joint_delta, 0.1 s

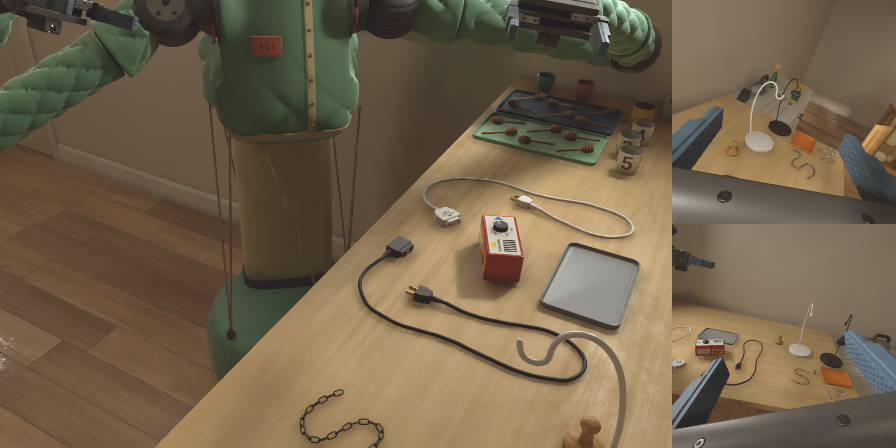R joints 31 59 8 135 -86 53 -21, 591 -293 1258, 62 78 -8, 73 -54 42, 110. L joints 54 73 -31 133 44 -44 -124, 712 325 1234, 93 -36 -7, -35 -93 12, 110. Torso joints 569. Camera 1546 -112 1520, -82 13 -55, 16 99 0

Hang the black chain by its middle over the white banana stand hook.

R501500498500499500501496 L500500500500501500500500
